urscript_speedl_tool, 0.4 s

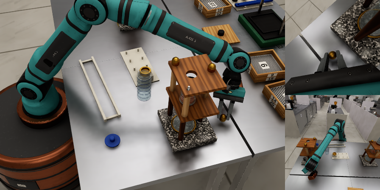R 316 971 756, -13 87 -48, -97 0 26, 24. Base. Camera 1008, 0 75 67, 100 0 0

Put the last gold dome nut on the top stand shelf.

speedl(in_tool([0.075, -0.040, -0.172, 0.07, 0.00, -0.14]), a=5)
rq_move(225)
set_base([0.000, 0.000, 0.000])
